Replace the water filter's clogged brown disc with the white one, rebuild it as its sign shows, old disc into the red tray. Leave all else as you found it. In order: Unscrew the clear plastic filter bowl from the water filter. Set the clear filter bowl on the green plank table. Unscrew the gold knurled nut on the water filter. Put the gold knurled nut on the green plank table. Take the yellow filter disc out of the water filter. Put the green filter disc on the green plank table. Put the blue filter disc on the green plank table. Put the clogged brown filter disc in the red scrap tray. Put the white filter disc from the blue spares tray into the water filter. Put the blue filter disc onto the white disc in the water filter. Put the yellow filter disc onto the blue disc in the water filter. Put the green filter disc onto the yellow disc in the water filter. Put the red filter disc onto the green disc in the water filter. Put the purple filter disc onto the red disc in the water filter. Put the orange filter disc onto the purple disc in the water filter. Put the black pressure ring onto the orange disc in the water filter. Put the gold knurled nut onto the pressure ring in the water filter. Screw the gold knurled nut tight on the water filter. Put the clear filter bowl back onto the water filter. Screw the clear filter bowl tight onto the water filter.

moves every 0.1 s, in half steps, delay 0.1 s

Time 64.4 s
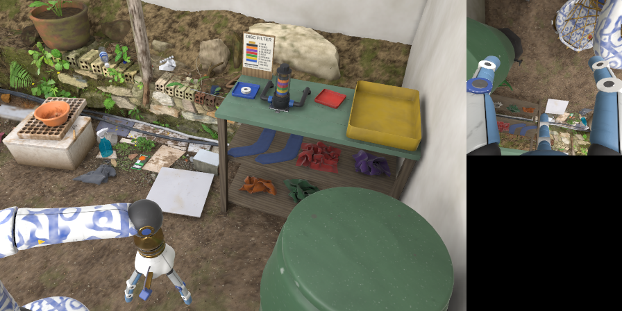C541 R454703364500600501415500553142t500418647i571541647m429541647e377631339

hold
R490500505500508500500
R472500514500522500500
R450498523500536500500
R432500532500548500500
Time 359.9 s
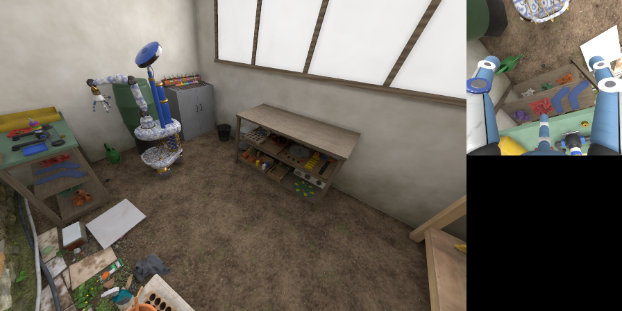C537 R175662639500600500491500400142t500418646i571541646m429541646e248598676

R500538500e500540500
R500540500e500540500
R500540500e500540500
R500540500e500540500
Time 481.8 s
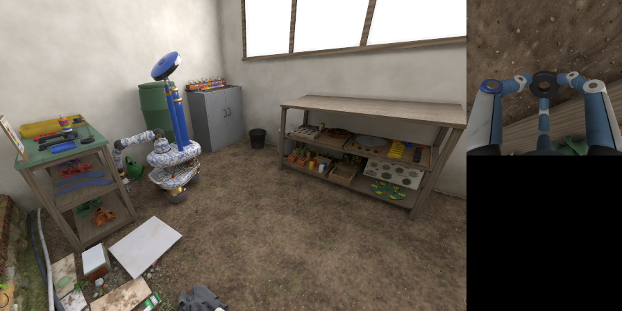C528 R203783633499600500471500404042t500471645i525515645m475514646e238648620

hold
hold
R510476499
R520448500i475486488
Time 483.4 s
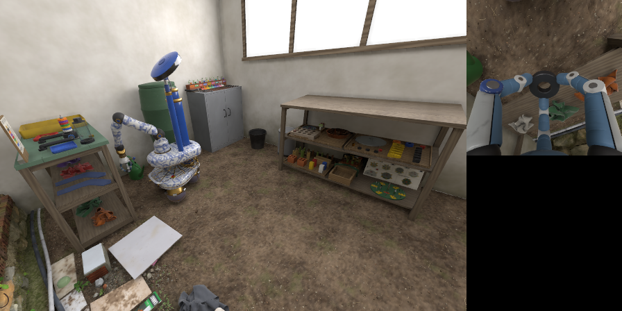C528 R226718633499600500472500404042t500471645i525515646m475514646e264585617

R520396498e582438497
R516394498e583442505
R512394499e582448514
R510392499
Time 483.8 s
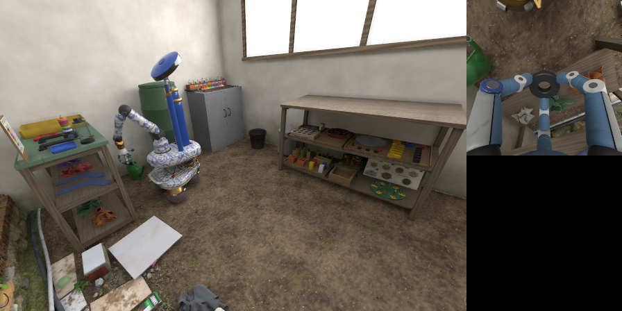C528 R229695632499600500472499404042t500471645i526515645m475514646e282571619

R508392499
R506394497
R506392497
R506392497
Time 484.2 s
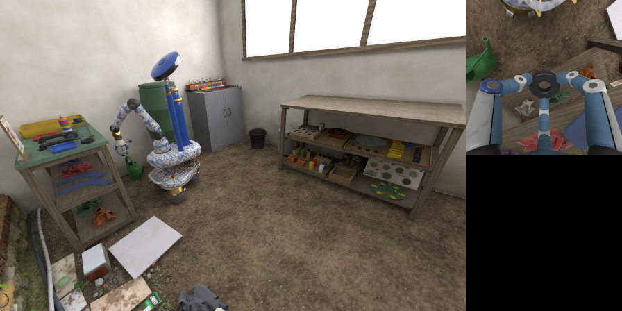C528 R231669631499600499472499404042t500471645i526515645m475514646e298562630

R506392497
R504396500502502498500
R504410500
R502430500
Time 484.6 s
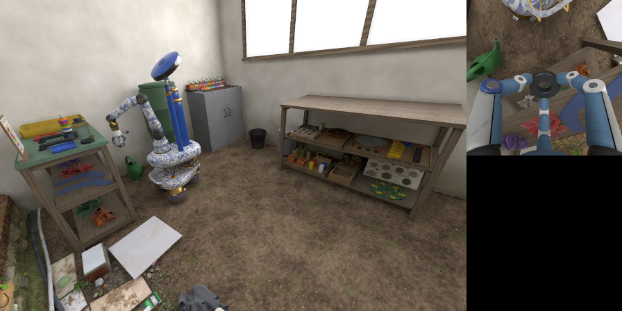C528 R233651631500600500472500404042t500471645i526515645m475514646e307558646

R502460500
R500486500
hold
hold
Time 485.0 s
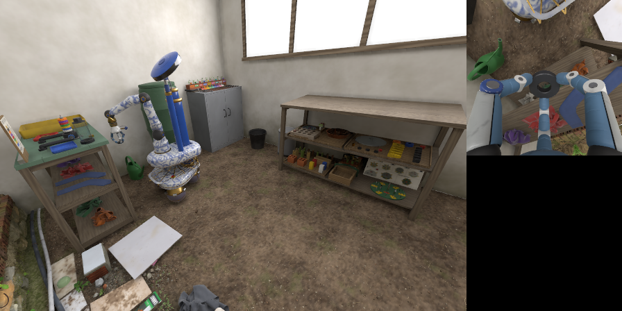C528 R233646631500600500471500404042t500471645i526515645m475514646e308558650

R500498500i475486487
R500496500
R500490500e500490504
R500484500e500482504
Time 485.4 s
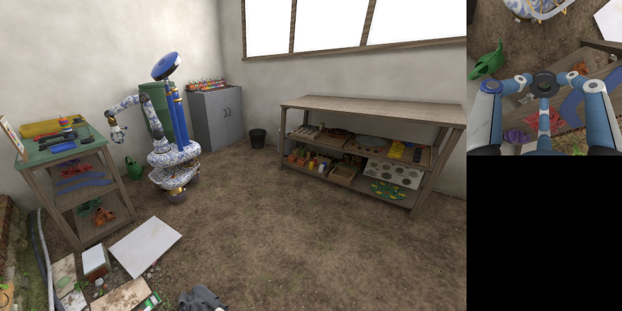C528 R233644631500600500471500404042t500471645i526515645m475514646e308557650

R500478500e500474500
R500472500e502470500
R500466500e502464500
R500458500e502460500
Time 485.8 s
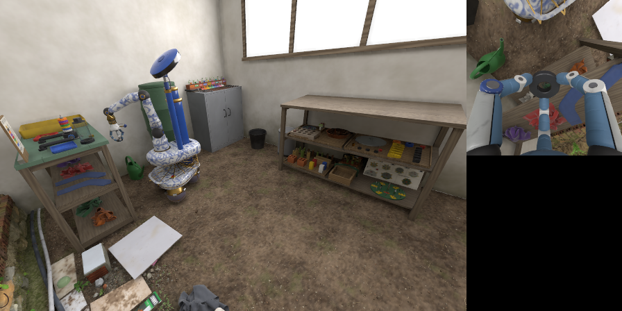C528 R233638631500600500471500404042t500471645i526515645m475514646e308550650

R500454500e502458504
R500448500e503458508
R500452500e502460504
R500458500e502460500
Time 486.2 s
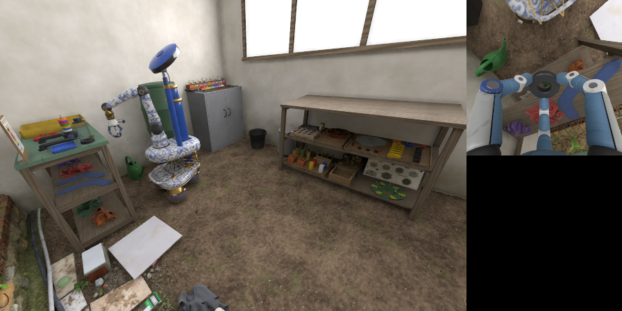C528 R233628631500600500471500404042t500471645i526515645m475514646e308541651

R500460500e502460500
R500460500e500460502
R500462500e500460500
R500462498e502460500
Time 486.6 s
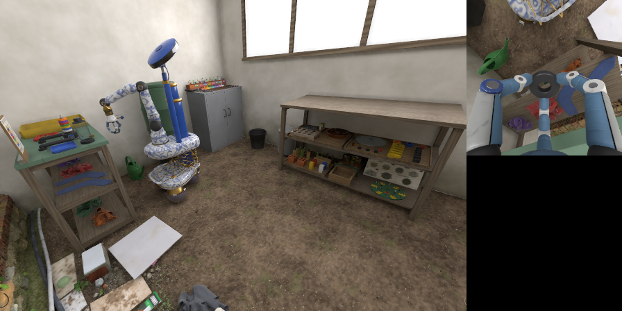C528 R233619631500600500472500404042t500471645i526515645m475514646e308533651

R500462500e502460500
R500458500e502458500
R500460500e502458498
R500458500e502458500
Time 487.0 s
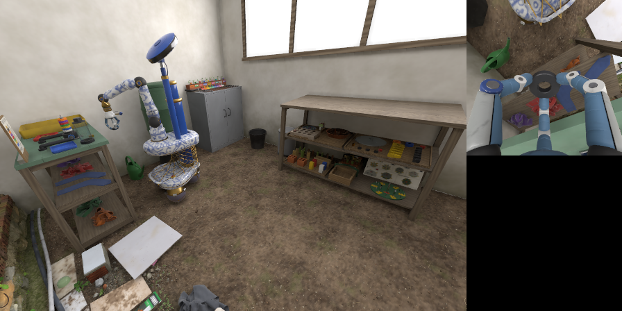C528 R233610631500600500471500404042t500471645i526515645m475514646e308524651

R500458500e502458502
R500456500i474487487m524485488e500458502
R500458500e500458500
R500460500e502458498
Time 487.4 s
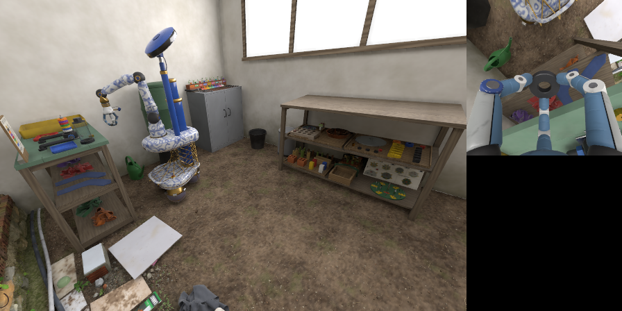C528 R233601631500600500471500404042t500471645i525515645m475514646e308515651

R500462500e502460498
R500462500e500460500
R500458500e500460502
R500456500e502458502
